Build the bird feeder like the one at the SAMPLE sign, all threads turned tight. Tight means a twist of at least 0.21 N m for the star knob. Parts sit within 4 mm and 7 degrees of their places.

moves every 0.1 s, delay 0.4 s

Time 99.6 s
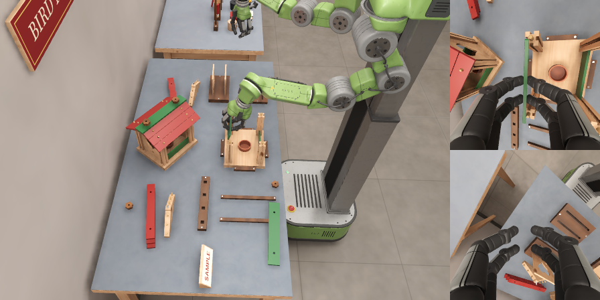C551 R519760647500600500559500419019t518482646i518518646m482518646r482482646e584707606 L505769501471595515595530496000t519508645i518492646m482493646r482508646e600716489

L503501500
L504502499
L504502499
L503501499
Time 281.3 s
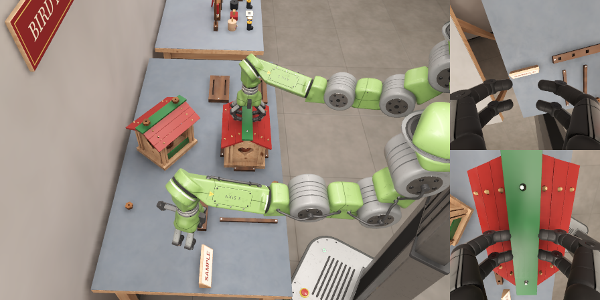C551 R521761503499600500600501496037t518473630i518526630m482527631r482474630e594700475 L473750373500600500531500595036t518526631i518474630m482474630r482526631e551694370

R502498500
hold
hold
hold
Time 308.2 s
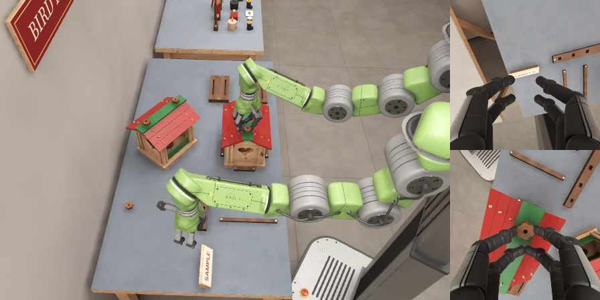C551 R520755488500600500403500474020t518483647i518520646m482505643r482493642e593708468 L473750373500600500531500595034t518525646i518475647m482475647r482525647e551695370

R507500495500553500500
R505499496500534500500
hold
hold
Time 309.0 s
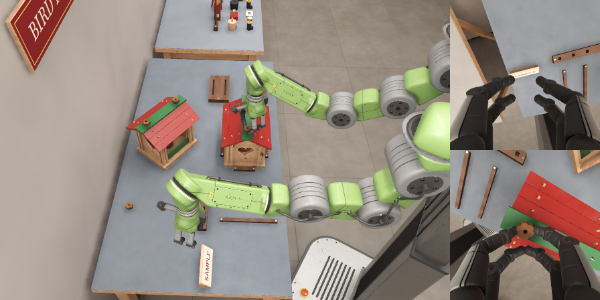C551 R525755485500600500456500590020t518483647i518519646m482505642r482493642e597714467 L473750373500600500531500595034t518525646i518475647m482475647r482525647e551695370

R501500501500490500500t500499500i500502500m500502500r500498500
R499499504500471500500t500498500i500502500m500502500r500498500
R497499506500452500500t500497500i500502500m500503500r500497500
R495499506500444500500t500495500i500505500m500511502r500490502
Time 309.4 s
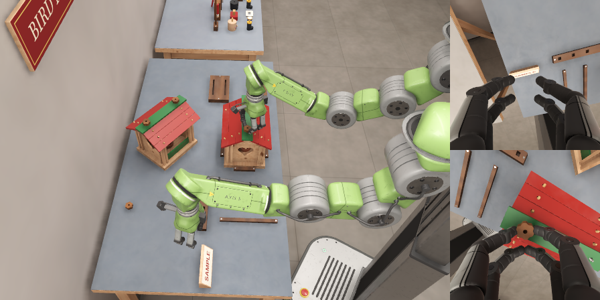C551 R524755485500600500454500589023t518481647i518520647m482506643r482493643e597714467 L473750373500600500531500595034t518525646i518475647m482475647r482525647e551695370

R494499504500442500500t501495499i500505499m500513503r500489503
R493498502500442501500t501498500i500503500m500512503r500489503
R493499500500442501500i500499500m500508502r500493502
R493499498500442500500t500501500i500497500
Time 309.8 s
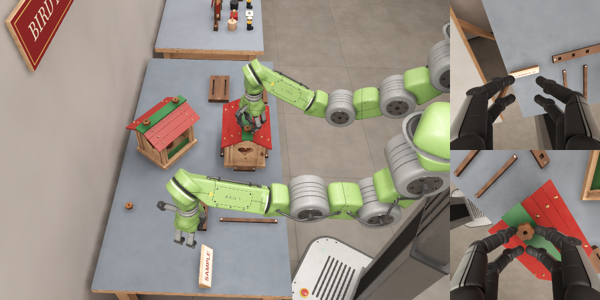C551 R523755487500600500416500554029t518478647i518523647m482509643r482490643e596712467 L473750373500600500531500595034t518525646i518475647m482475647r482525647e551695370

R494499497500441500500
R495498495500442500500
R496498493500442500500m500501500r500499500
R498499492500442500500
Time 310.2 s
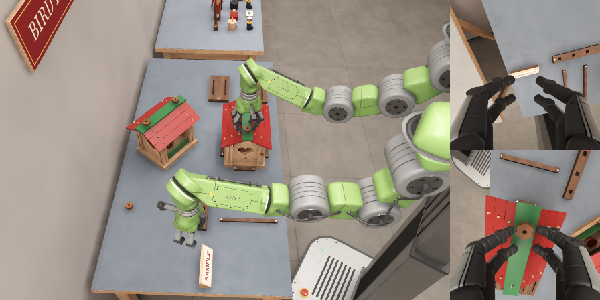C551 R519755488500600500405500470035t519475647i518526647m482522646r482478646e593708468 L473750373500600500531500595034t518525646i518475647m482475647r482525647e551695370

R500499492500441500500
R502499491500441500500
R504499492500442500500
R506499493500442500500
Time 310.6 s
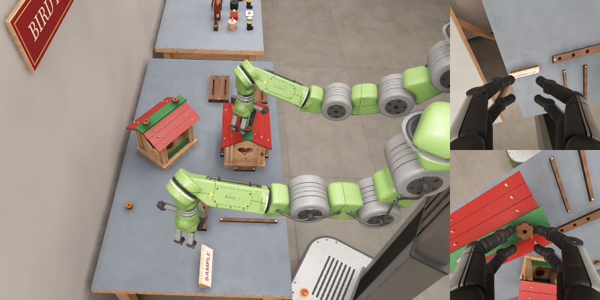C551 R516755485500600500463500407032t519476647i518524647m482523646r482477646e591705467 L473750373500600500531500595034t518525646i518475647m482475647r482525647e551695370

R508500493500442500500
R509499494500442500500
R510499496500441500500
R510499499500442500500
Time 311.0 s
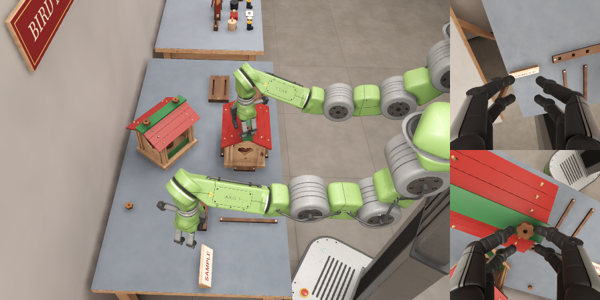C551 R516755482500600501549500413032t519476647i518524647m482524646r482476646e591703465 L473750373500600500531500595034t518525646i518475647m482475647r482525647e551695370

R511499500500442499500
R510499502500442499500
R510499504499442500500
R509499506499442500500
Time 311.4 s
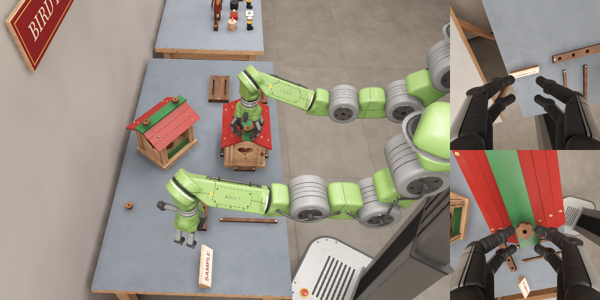C551 R520755479500600501598501482032t519476647i518524647m482524646r482476646e595704464 L473750373500600500531500595034t518525646i518475647m482475647r482525647e551695370

R508499507500441500500
R506499508500441500500
R504499509500442500500
R502500509500442500500
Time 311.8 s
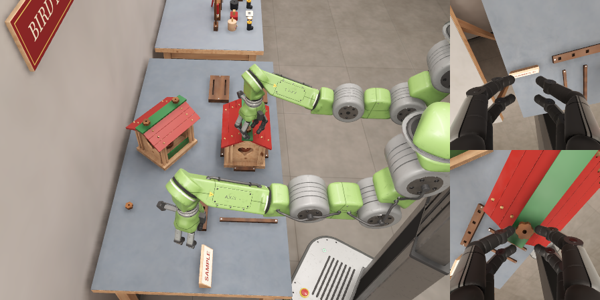C551 R523755480500600500577500564032t519476647i518524647m482524646r482476646e598702464 L473750373500600500531500595034t518525646i518475647m482475647r482525647e551695370

R500499509500446500500
R500499505500466500500
R501499502500488500500
R502499500
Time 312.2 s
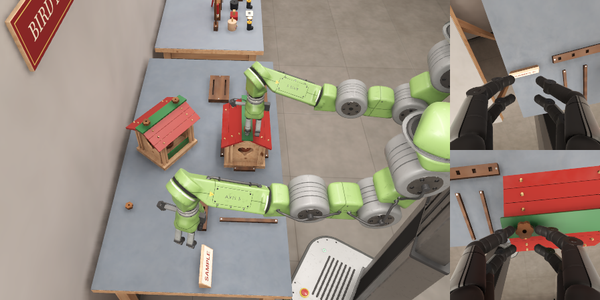C551 R525755484500600500499500600032t519476647i518524647m482524646r482476646e600699465 L473750373500600500531500595034t518525646i518475647m482475647r482525647e551695370

hold
Rt500503500i500497500m500498500r500502500
Rt500505500i500495500m500496500r500504500
Rt500505500m500496500r500504500
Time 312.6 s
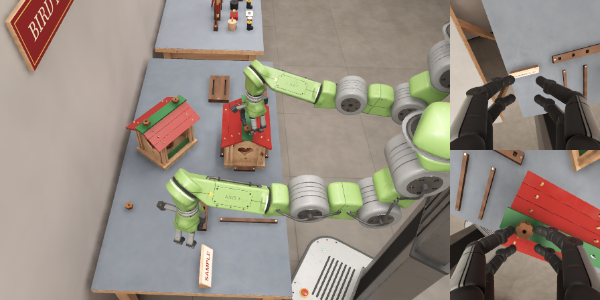C551 R524755486500600500459500591032t519476647i518524647m482524646r482476646e600696466 L473750373500600500531500595034t518525646i518475647m482475647r482525647e551695370

R501499501500501500500t500505500i500495500m500496500r500504500
R502499500500502500500t500501500i500500499m500496500r500504500
R502499500500503500500m500496500r500504500
R502500500500505500500t500506498i500492498m500494498r500506498
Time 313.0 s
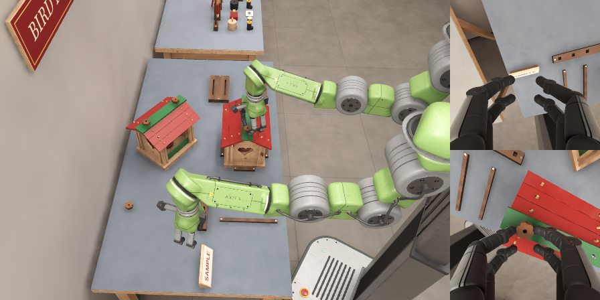C551 R525755485500600500459500591026t519479647i518521647m482521646r482479646e600696466 L473750373500600500531500595034t518525646i518475647m482475647r482525647e551695370

R502500499500508501500t500516494i500477492m500482492r500518492
R503499498500515501500t500525488i500466484m500471484r500529484
R503499495500532500500t500526487i500465482m500474485r500526485
R502499493500548500500t500525488i500467483m500482490r500518490
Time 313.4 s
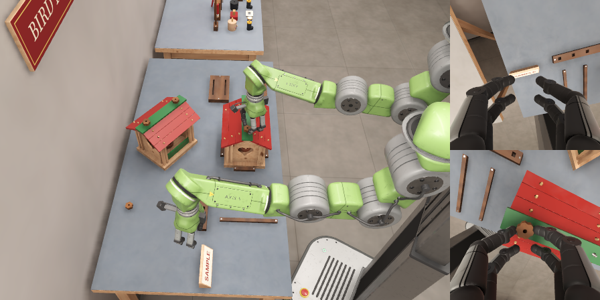C551 R525754485500600500462500593025t519480647i518522646m482517646r482483646e600696466 L473750373500600500531500595034t518525646i518475647m482475647r482525647e551695370

R500499492500555500500t500523490i500468485m500484492r500516492
R499499492500557500500t500522491i500469486m500485493r500515493
R498499492500557500500t500521491i500470486r500514493
R496499493500557501500t500520491i500471487m500487493r500513493
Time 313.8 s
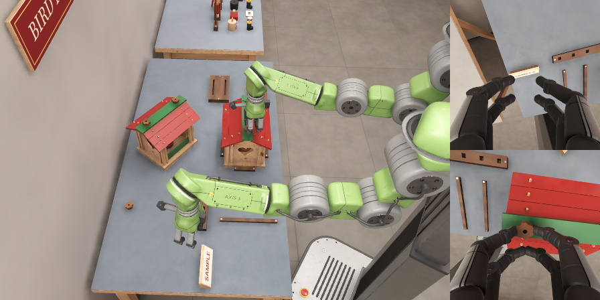C551 R525755484500600500498500600019t518483646i518518646m482505641r482495641e600698465 L473750373500600500531500595034t518525646i518475647m482475647r482525647e551695370

R495499495500557501500t500518492i500474488m500489494r500511494
R494499497500558500500t500517493i500475490m500490496r500510496e491498500 Le498501500
R493499499500557500500t500516493i500477490m500491496r500509496e490496501
R493499500500557501500t500516494i500477491m500492497r500508497 Le498496500
